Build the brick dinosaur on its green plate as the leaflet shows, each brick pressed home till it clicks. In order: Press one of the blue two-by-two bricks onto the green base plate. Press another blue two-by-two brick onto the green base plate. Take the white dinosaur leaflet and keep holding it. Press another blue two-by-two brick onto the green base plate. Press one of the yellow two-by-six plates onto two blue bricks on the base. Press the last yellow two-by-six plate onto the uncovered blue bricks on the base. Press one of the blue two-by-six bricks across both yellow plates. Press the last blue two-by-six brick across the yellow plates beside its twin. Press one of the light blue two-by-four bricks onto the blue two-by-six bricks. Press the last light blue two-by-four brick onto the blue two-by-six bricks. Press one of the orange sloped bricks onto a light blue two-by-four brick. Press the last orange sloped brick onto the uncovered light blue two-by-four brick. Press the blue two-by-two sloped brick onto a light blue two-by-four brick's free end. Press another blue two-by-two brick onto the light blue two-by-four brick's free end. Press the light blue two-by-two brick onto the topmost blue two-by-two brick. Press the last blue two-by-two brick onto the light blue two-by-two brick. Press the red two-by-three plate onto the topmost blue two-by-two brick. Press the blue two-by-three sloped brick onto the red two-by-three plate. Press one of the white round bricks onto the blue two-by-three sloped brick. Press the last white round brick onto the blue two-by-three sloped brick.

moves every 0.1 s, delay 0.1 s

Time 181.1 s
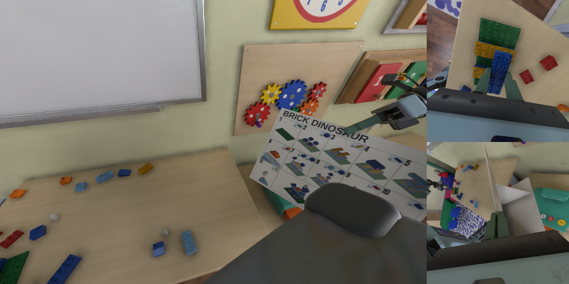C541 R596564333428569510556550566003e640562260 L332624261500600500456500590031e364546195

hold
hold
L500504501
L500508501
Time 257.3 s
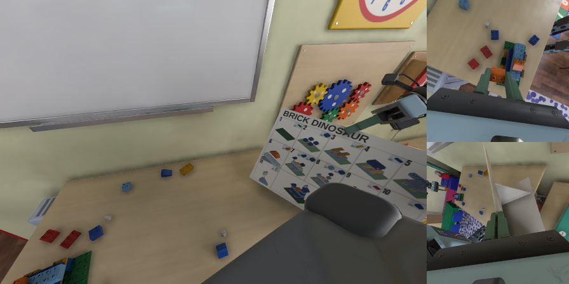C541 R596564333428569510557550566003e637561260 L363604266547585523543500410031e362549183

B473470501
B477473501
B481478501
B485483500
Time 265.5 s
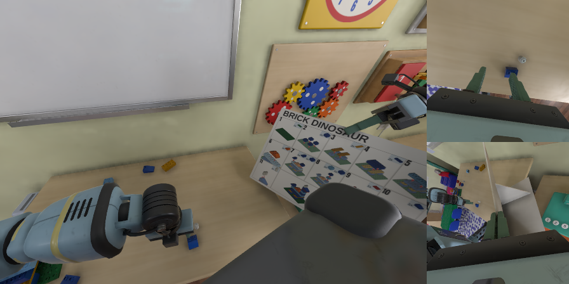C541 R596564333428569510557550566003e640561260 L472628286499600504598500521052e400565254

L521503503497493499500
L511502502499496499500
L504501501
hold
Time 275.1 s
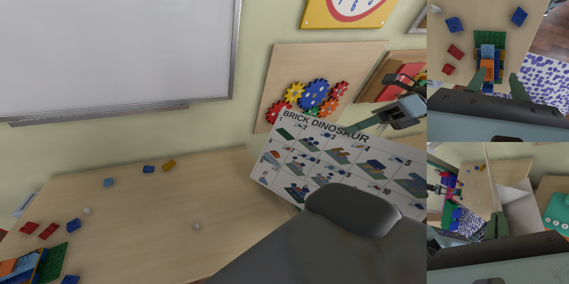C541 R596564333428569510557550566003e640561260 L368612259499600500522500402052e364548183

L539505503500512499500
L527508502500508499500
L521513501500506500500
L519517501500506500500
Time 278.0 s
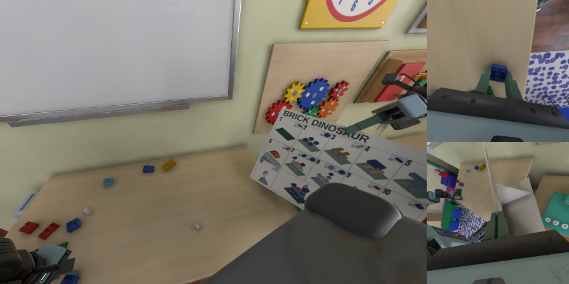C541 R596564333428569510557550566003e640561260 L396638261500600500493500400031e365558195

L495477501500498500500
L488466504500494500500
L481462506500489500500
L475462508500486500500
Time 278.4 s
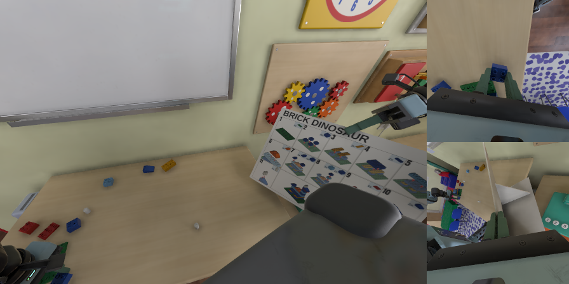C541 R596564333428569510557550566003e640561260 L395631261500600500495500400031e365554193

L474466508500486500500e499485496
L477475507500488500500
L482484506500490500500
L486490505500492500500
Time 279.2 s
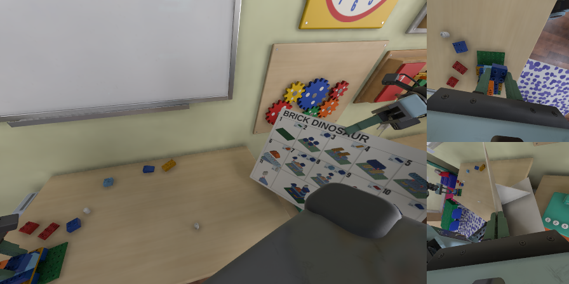C541 R596564333428569510557550566003e640561260 L377611266500600500529500404031e364548191

L487500504500493500500
L489503503500494500500
L491505503500495500500
L494504502500497500500
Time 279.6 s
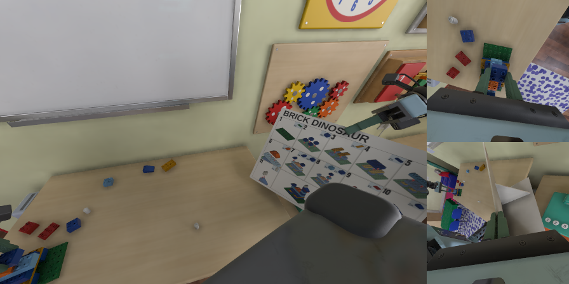C541 R596564333428569510557550566003e640561260 L371611268500600500540500408031e364548192

hold
hold
hold
hold
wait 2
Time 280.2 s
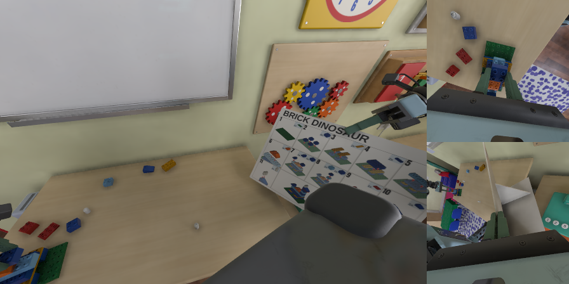C541 R596564333428569510557550566003e640561260 L370612269500600500542500409031e364548193

L501502500
L501506500
L501511499
L500514499
L500512500
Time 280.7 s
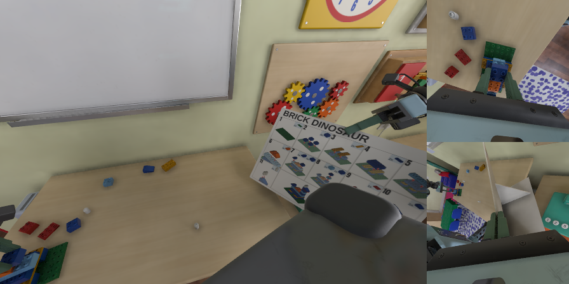C541 R596564333428569510557550566003e640561260 L370614269500600500542500409031e364549193

L500508500
L500505500
L499504500
L499503500
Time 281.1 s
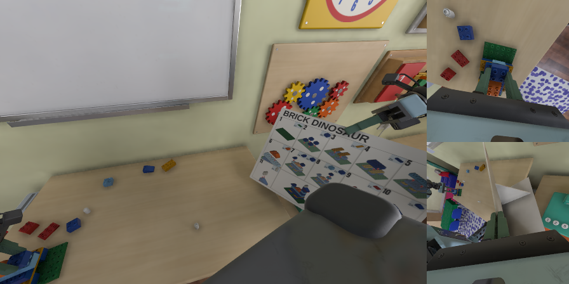C541 R596564333428569510557550566003e640561260 L370618269500600500542500409031e364550193

L500503500
L500503500
hold
hold
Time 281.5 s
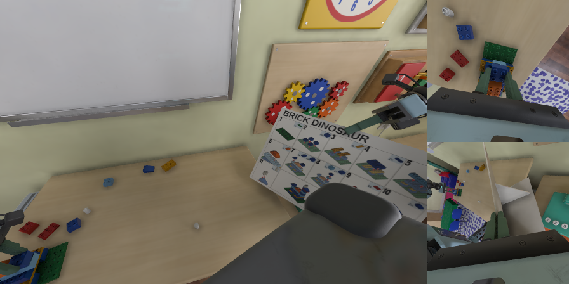C541 R596564333428569510556550566003e640561260 L370619269500600500542500409031e364551193

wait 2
L500506500
L500510500
L500511500
L500511500
hold
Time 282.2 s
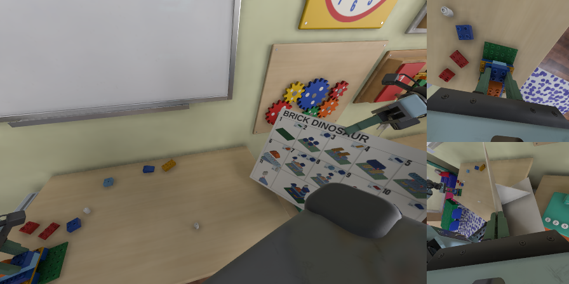C541 R596564333428569510556550566003e640561260 L369620269500600500542500409031e364551194

hold
L500506499
L500501499
hold
L500500500
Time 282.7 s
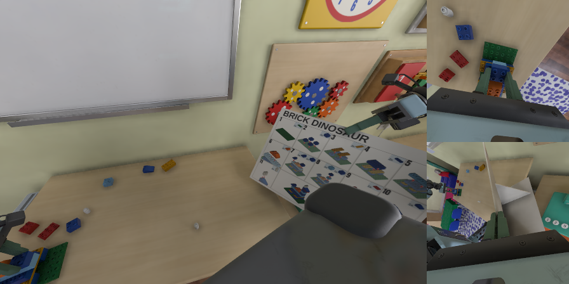C541 R596564333428569510557550566003e640561260 L370620269500600500542500409031e364551193

hold
hold
L500500500500500500513
hold
hold
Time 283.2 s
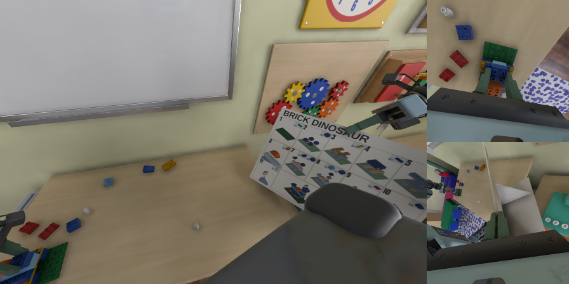C541 R596564333428569510557550566003e640561260 L370620269500600500542500409031e364551193

hold
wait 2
L500490501500499500500
L501480504500497500500e500490503
L502479512500493499500
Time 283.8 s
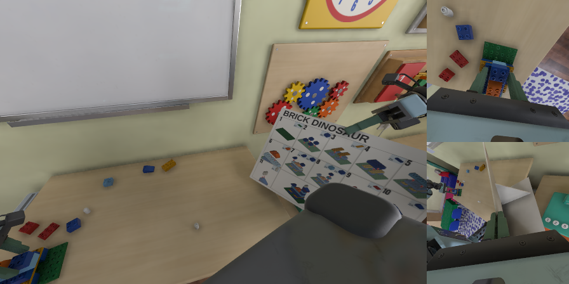C541 R596564333428569510557550566003e640561260 L370619269500600500543500410044e364551193

L503486519501489498508
L504494525502485497500
L504498529502483497500
L504502531502482497500
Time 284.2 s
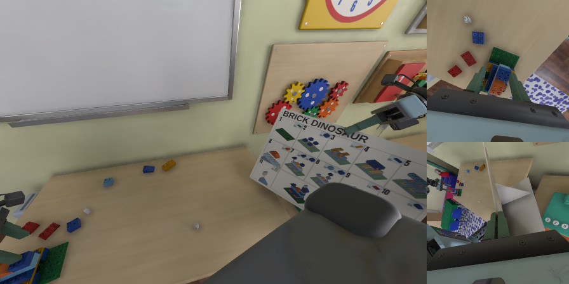C541 R596564333428569510557550566003e640562260 L371612277503600502556500417052e365549199

L505504532503482497500
L505506532503482498500
L504506531503482498500
L504507531503482498500
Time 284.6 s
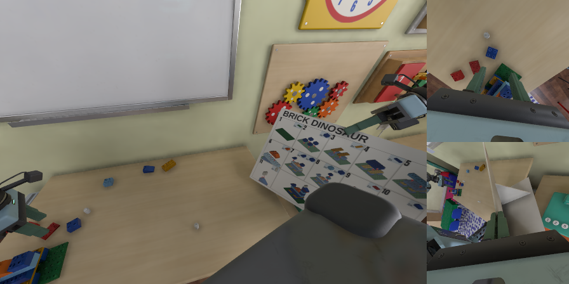C541 R596564333428569510557550566003e640561260 L373614290506600507576500435052e367551210

L504509531503482498500
L504510532504482498500
L504510532504482499500
L504510531504482499500
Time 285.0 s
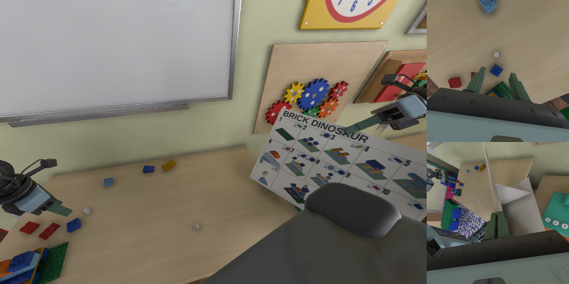C541 R596564333428569510557550566003e640561260 L374617302507599512589499455052e371554221

L503510531504482499500e512503523
L503510531504482500500
L503510532504482500500
L503510531504482500500
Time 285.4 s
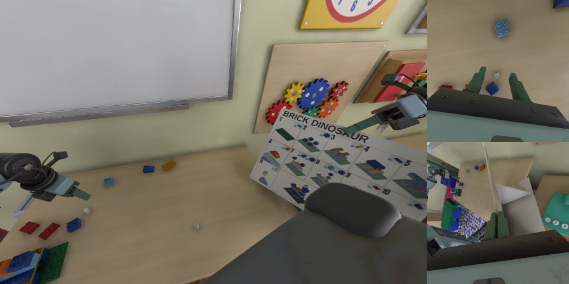C541 R596564333428569510557550566003e640561260 L376622318503598520599500484052e377556231

L503510531504482500500
L503510531504483501500
L503510530504483501500
L502509525503485501500
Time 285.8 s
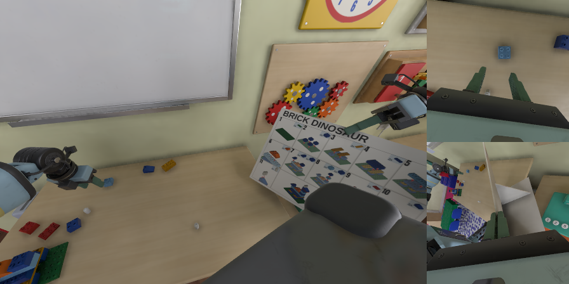C541 R596564333428569510557550566003e640561260 L378626331498597525599500511052e385559242

L501507520503488501500
L501504514502492501500
L500502508501495501500
L500501503
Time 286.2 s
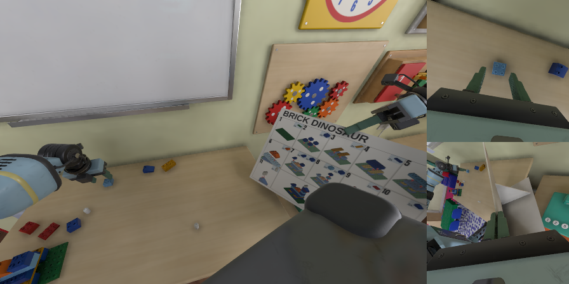C541 R596564333428569510557550566003e640561260 L378629340492596528596500529052e394561250

hold
L500500500
hold
hold
L501509501
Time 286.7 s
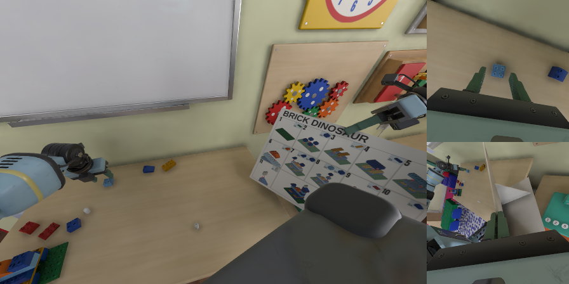C541 R596564333428569510557550566003e640561260 L378629341491596528595500531052e395561251

L501519502
L501520502
L500514501
L500507500
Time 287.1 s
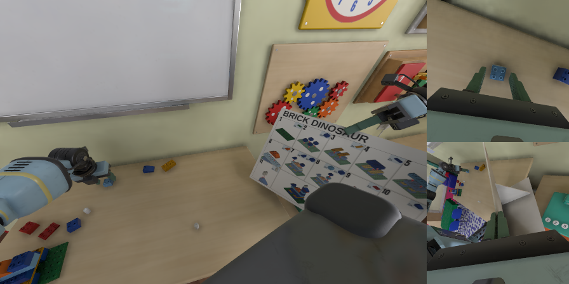C541 R596564333428569510557550566003e640561260 L379635342491596528595500531052e399565253

hold
hold
L500500500500500500460
L500500500500500500460
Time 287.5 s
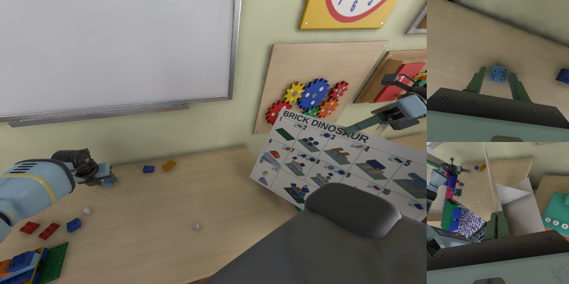C541 R596564333428569510557550566003e640561260 L379637342491596528595500531052e400566253

L500500500500500500460
L500500500500500500469
hold
hold
L499492495500503500500
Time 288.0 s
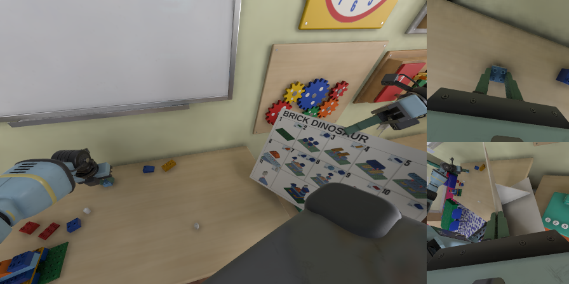C541 R596564333428569510557550566003e640561260 L379637342491596528595500531031e400566253

L498484488500507500500
L496481479500511499500
L497484472500515499500
L497486469500518499500
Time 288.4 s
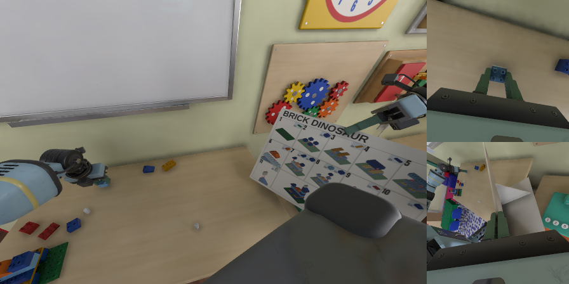C541 R596564333428569510556550566003e640561260 L378632337493596529598500522031e390563246

L497487469500519500500
L497486469500518500500
L497486469500518499500
L496486469500518499500
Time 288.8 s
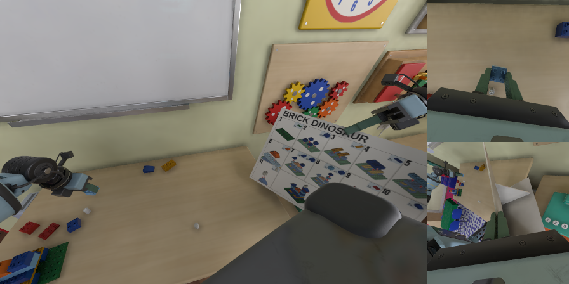C541 R596564333428569510556550566003e640561260 L377627325500595530600501498031e378559232

L496487469500518500500
L496487468499518500500
L497487468499518499500
L496486469500519499500
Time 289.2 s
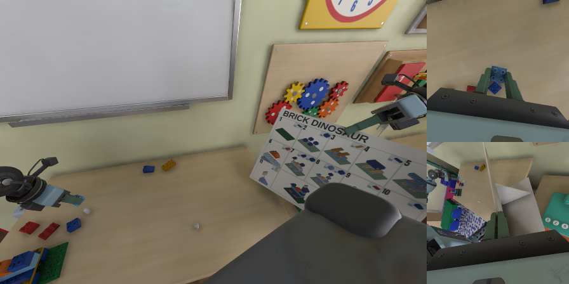C541 R596564333428569510556550566003e640561260 L375620310509596528595501468031e370556218

L496487469500519500500
L496488468500518500500
L496489468500518500500
L496490468500518500500
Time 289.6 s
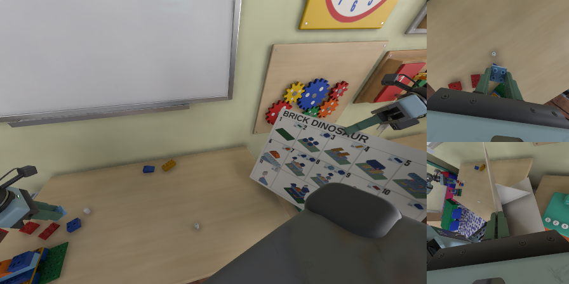C541 R596564333428569510556550566003e640561260 L374614296517595525582500443031e366554206

L496491468500518499500e496494476
L496494468500518499500e497494477
L496496469499518500500e498495478
L497500470499517500500
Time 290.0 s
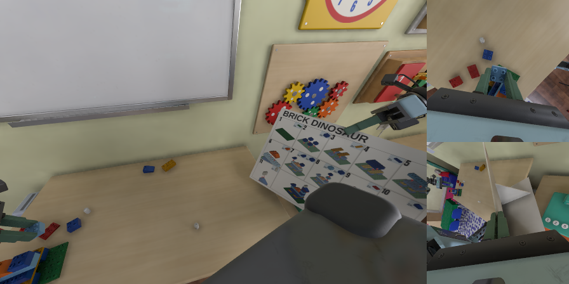C541 R596564333428569510556550566003e640562260 L372611282523595520564500423031e364552195

L497501473500515500500
L497503479500511500500
L498505486500508500500
L499504493
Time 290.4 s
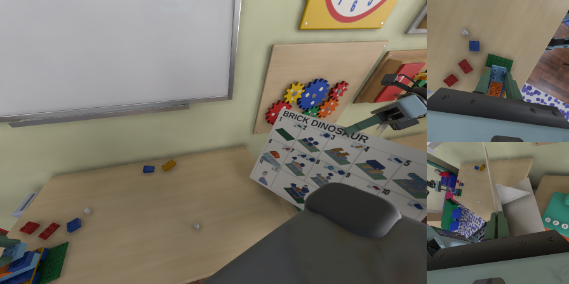C541 R596564333428569510557550566003e640562260 L370611271526595514546500411031e364551187

hold
hold
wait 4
L500502500
L500504500499501501500
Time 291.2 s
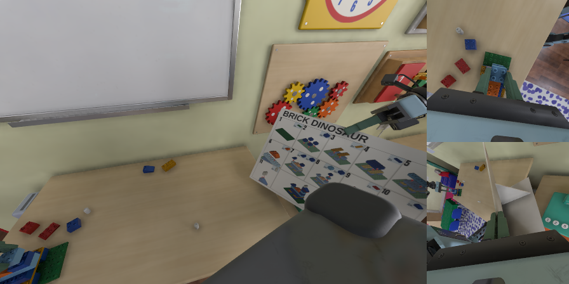C541 R596564333428569510557550566003e640561260 L370612269527595513543500410031e364552186

L500505500
L500504500
L500504500
L500503500
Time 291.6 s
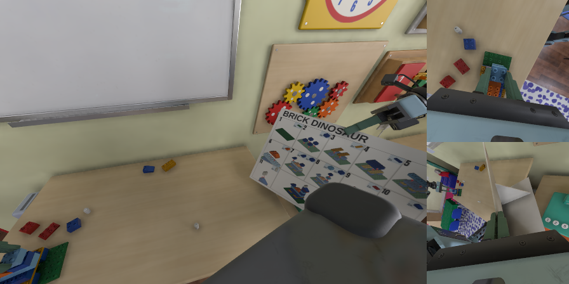C541 R596564333428569510557550566003e640561260 L370614269526596512542500409031e364552187

L500503500
hold
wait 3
L500506500
L501510500
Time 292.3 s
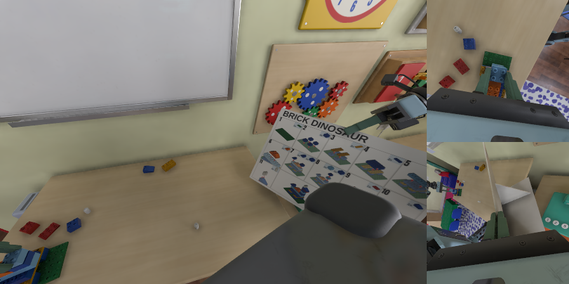C541 R596564333428569510556550566003e640562260 L370614269526596512542500409031e364552187

L501512500500500501500
L501511500499500501500
L501512500
L501511500
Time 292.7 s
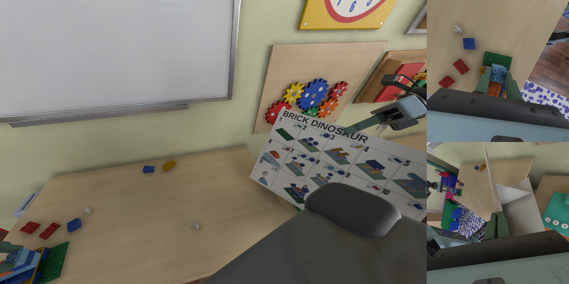C541 R596564333428569510556550566003e639562260 L370615270526596512542500409031e364553188

L500507500
L500502500500500500500
L500501500
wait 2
L500501500500500500513
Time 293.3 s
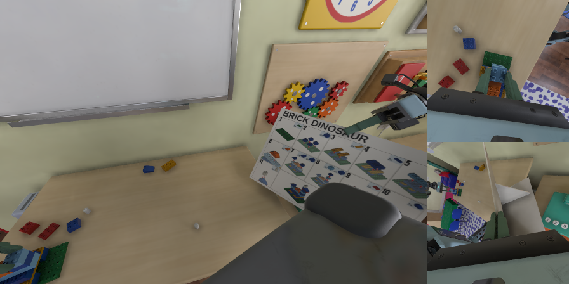C541 R596564333428569510557550566003e640561260 L370615269526596512542500409031e364553187

hold
hold
hold
hold
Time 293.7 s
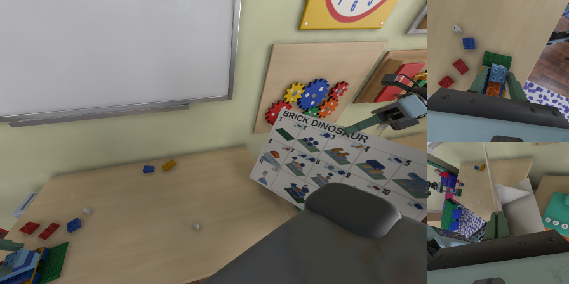C541 R596564333428569510557550566003e640561260 L370615269526596512542500409044e364553187

hold
L500489502
L500479505499499501500
L501480516498496504500
L501489528496493507508
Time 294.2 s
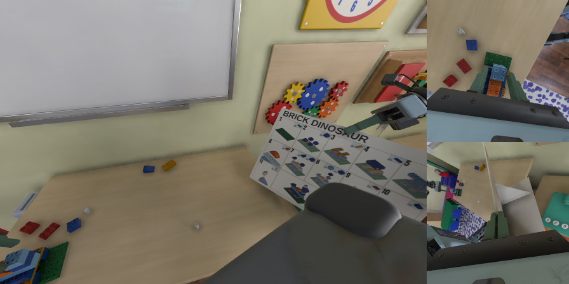C541 R596564333428569510556550566003e640562260 L370610271524596512543500410044e364552188

L502501538494491509500e503496543
L503514542494490510500e507499550
L503528539494490510500
L502537533495492509500
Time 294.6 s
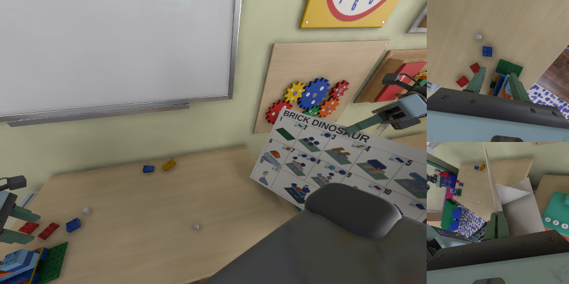C541 R596564333428569510557550566003e640562260 L372611287510599506555499417052e366550204

L502541524496494506500
L501534518498495504500
L500524511498497503500
L500514506499499502500
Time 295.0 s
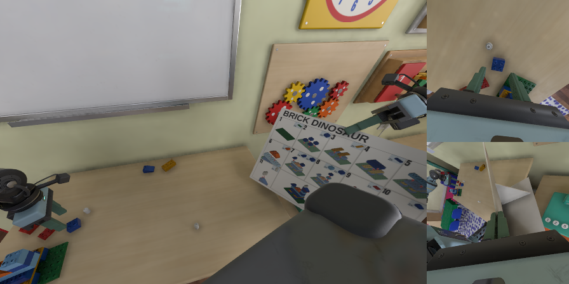C541 R596564333428569510557550566003e640561260 L372627297502600500563499422052e371556220

L500506503500499501500
hold
hold
hold
hold
